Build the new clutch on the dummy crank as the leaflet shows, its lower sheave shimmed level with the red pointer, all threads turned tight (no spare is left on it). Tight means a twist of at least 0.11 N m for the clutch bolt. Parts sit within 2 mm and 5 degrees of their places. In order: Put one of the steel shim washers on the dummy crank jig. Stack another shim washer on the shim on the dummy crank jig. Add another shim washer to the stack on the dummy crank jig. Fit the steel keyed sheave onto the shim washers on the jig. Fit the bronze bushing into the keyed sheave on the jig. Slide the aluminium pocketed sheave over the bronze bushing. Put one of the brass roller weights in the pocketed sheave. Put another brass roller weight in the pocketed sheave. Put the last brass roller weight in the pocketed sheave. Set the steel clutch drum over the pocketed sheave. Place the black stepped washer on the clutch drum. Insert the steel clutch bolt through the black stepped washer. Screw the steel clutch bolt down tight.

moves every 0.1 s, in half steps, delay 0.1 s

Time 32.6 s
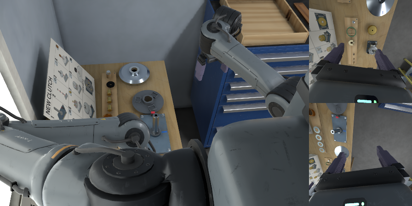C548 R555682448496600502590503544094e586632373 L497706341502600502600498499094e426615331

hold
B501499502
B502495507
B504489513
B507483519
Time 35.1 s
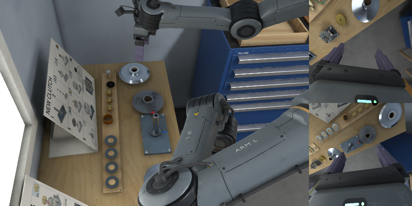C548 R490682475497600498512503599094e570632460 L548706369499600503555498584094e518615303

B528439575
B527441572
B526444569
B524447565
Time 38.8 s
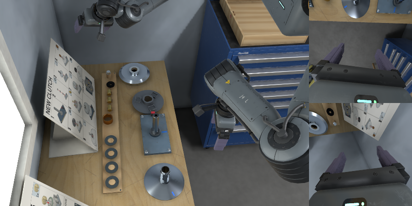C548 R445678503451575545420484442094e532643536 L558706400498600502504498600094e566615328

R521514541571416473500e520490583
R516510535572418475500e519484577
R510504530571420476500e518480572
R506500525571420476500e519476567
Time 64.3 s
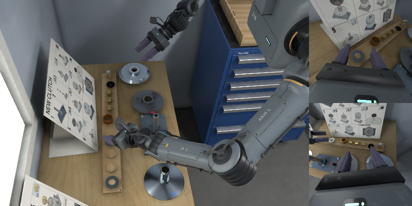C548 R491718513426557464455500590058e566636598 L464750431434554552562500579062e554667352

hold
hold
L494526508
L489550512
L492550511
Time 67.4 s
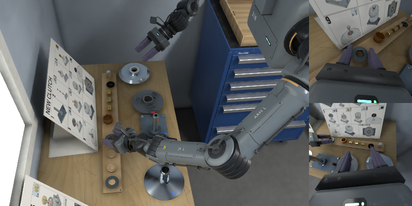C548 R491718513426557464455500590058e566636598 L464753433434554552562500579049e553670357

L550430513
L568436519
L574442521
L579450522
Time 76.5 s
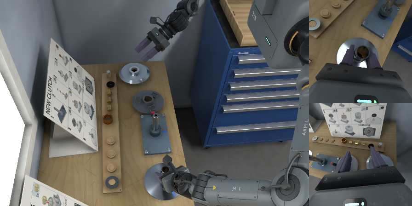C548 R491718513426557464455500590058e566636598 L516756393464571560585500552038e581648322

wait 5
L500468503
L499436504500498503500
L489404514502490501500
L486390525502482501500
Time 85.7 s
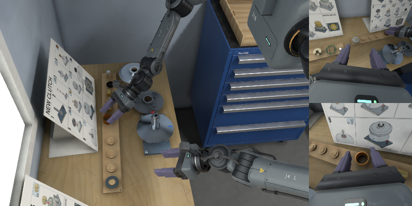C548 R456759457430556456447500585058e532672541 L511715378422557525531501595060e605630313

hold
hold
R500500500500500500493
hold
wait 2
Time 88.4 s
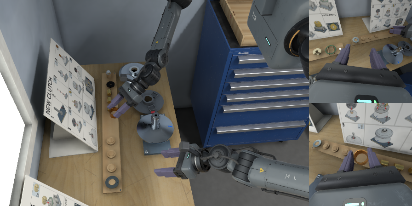C548 R469742453432556454444500583042e531664552 L511715378422557525531500595060e605630313

R587446471500492500500
R589452472499490502500
R593456470499490502500
R593460470500490500500
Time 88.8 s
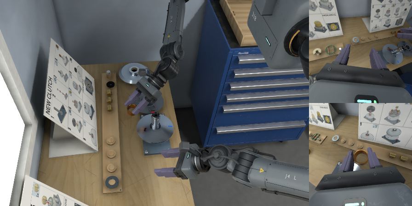C548 R489731448435556449438500579042e532663557 L511715378422557525531500595060e605630313

R587468471500492500500
R578478474498492499500
R556496482498494499500
R530512490e500508487
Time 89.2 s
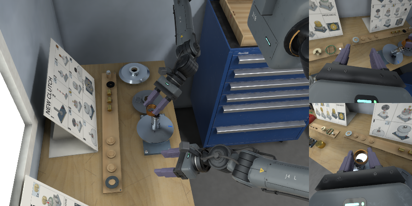C548 R505727442438556445434501575042e534665556 L511715378422557525531501595060e605630313

R514512495
hold
hold
hold
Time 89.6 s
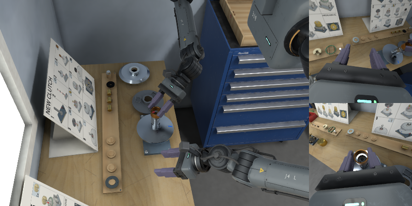C548 R507728442438556445434501575042e533666554 L511715378422557525531500595060e605630313

R500500500
R500502500
R500506500
R500508500500498500500
R500510500
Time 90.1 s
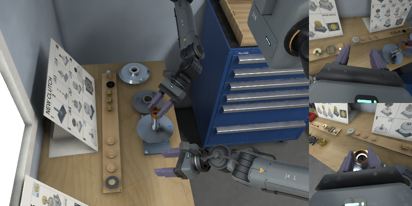C548 R507729442438556445434501575042e533666554 L511715378422557525531501595060e605630313

R500512500
R501512498
R500512500
R500512500
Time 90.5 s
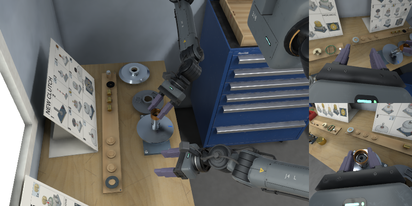C548 R507732442439556444433501574042e534667554 L511715378422557525531501595060e605630313

R500510500
R500506500
R500502500
hold
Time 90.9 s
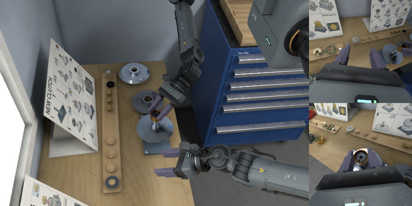C548 R507734442439556444433501574042e534668553 L511715378422557525531501595060e605630313

hold
R500520500
R500540500
R500550500
R500550500
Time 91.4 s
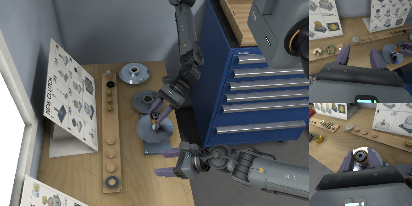C548 R507741442439556444433501574042e536671551 L511715378422557525531501595060e605630313

R502540501
R502524501
R500510500
hold
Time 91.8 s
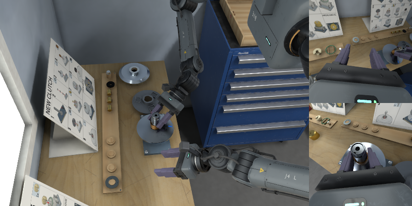C548 R507747442438556444433501574042e537673549 L511715378422557525531501595060e605630313

hold
R500502500500500500524
hold
hold
hold
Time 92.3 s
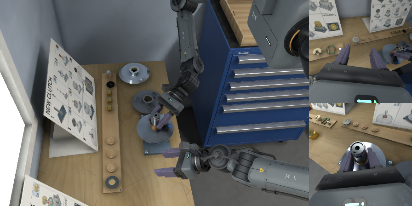C548 R507747442438556445433500575049e537673549 L511715378422557525531501595060e605630313

R500500500
hold
hold
hold
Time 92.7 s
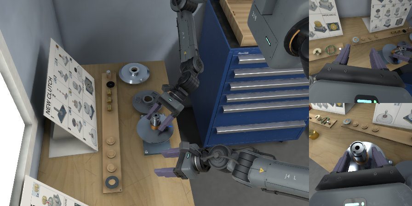C548 R507747442438556445433500574066e537673549 L511715378422557525531501595060e605630313

R500470500
R500440500
R498416503
R499404504500502500500e481458528
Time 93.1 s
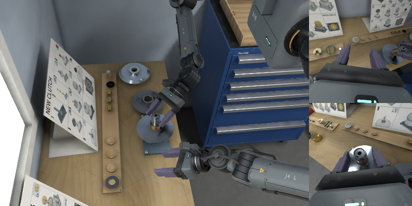C548 R507733442438556445434500575066e535669553 L511715378422557525531500595060e605630313

R499400512500504500500
R495402519501506498500
R495420534501510498500
R491448548501514498500
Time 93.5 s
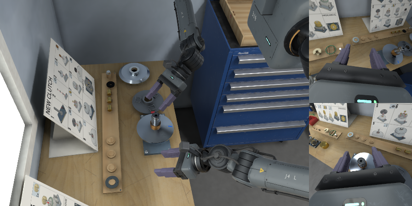C548 R506714448435557449438501579066e533660561 L511715378422557525531500595060e605630313

R490494566501518498500
R488534579501522498500
R488562579501522498500
R487576573501522498500
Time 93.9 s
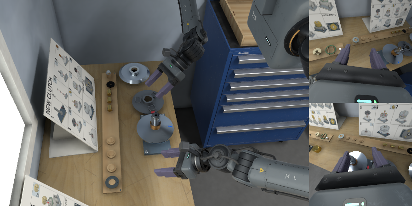C548 R503722464429558460451501587066e538660568 L511715378422557525531500595060e605630313

R488582572501520498500
R489584570503520500500e519520505
R489582570503520500500e517520501
R490578563501518498500e519520502
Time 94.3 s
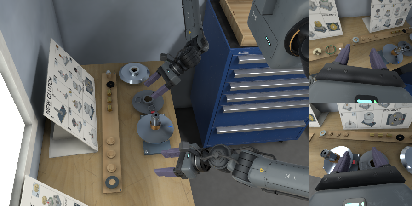C548 R501738478425559470463500593066e543664569 L511715378422557525531501595060e605630313

R494562551501514498500
R496542535501510498500
R498520516500506500500
hold
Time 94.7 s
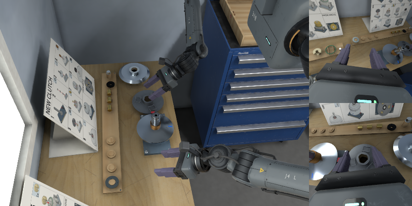C548 R500748486423560477471500596066e546667569 L511715378422557525531501595060e605630313

hold
R500500500
R500504500
R491524498
R486544495
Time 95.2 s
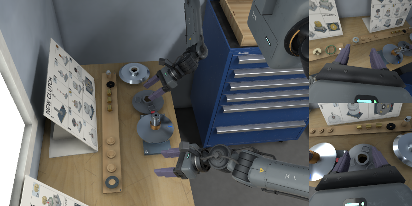C548 R499750486423560477471500596066e546668568 L511715378422557525531500595060e605630313

R491546496
R497536498
R499520502
R500506500
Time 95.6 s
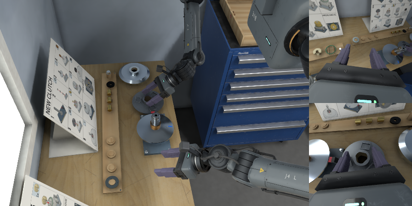C548 R498758485423560477471500596066e546672565 L511715378422557525531501595060e605630313

hold
hold
R500500500501500498493
hold
hold
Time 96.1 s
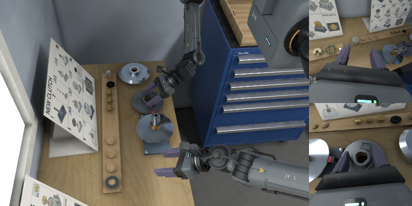C548 R498758485424560477471500596066e546672565 L511715378422557525531501595060e605630313

hold
hold
R500500500500500500493
hold
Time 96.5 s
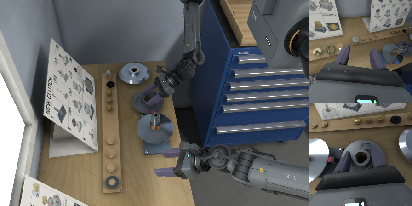C548 R498758485424560477471500596053e546672565 L511715378422557525531501595060e605630313

R500500500500500500493
hold
hold
hold
R500500500500500500493
R500500500500500500504
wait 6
R501472498
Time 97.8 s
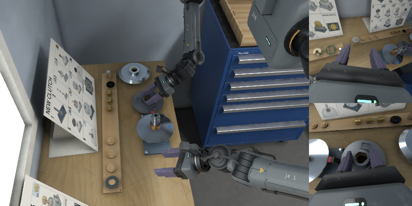C548 R498758485424560477471500596050e546672565 L511715378422557525531501595060e605630313

R501442498
R498414496499498502500e490460530
R498398493499496502500e487452533
R501394486499494502500
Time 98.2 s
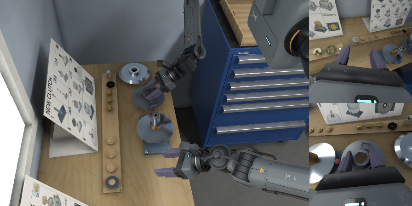C548 R499744485424561476470500595050e545664571 L511715378422557525531500595060e605630313

R503396477499490502500
R505400464499482502500
R505408451500476500500
R509432436500470500500
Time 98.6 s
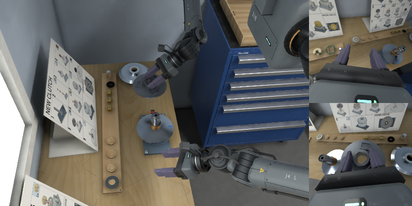C548 R500722479427561468460500592050e543654577 L511715378422557525531500595060e605630313

R512458428499466502500e476474492
R515486424499464502500
R515504424500464500500
R517514425500464500500
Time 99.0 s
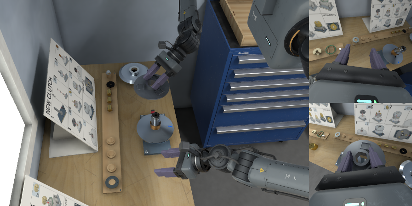C548 R503716461439560449436499577050e538651573 L511715378422557525531501595060e605630313

R516518427500464500500
R517522428498464499500
R515524434498466499500
R512524448500474500500
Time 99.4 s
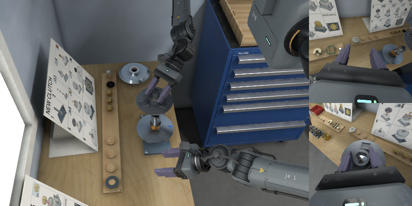C548 R506720447453560436420500559050e532653565 L511715378422557525531501595060e605630313

R507522468500484500500
R504512485500492500500
R501502496
hold
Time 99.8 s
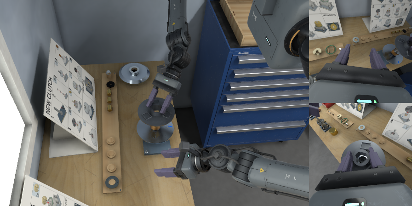C548 R508724441460561431414500550050e530654562 L511715378422557525531501595060e605630313

hold
R500500500
R500502500
R500504500e496498495
R500506500
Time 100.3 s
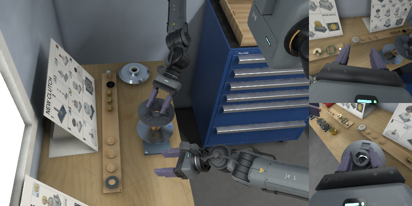C548 R508725441460560431414500551050e530654561 L511715378422557525531501595060e605630313

R497508500
R499512502
R500512500
R500512500
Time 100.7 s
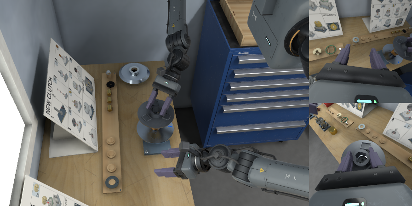C548 R507728441460560431414500551050e530655560 L511715378422557525531501595060e605630313

R500512500
R502510501
hold
R500500500
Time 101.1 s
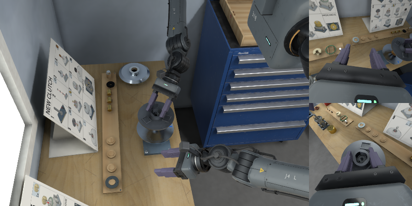C548 R508730441460560431414500551050e530657560 L511715378422557525531501595060e605630313

hold
hold
R499516502
R499534502
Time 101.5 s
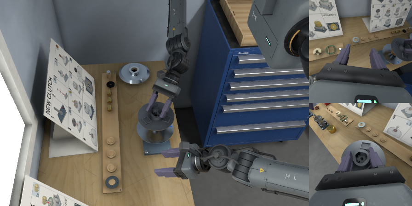C548 R507732441460560431414500551050e531657559 L511715378422557525531500595060e605630313

R502534501
R500522500
R500510500
R500502500
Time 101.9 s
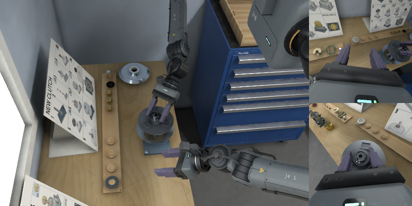C548 R507737441460560431414500551050e531660558 L511715378422557525531501595060e605630313

hold
hold
R500500500500500500510
R500500500500500500508
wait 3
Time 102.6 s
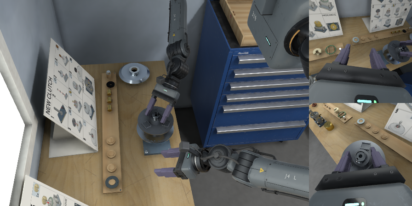C548 R507737441460560431414500551060e531660558 L511715378422557525531501595060e605630313

hold
hold
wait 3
R499472502
R496442502500502500500
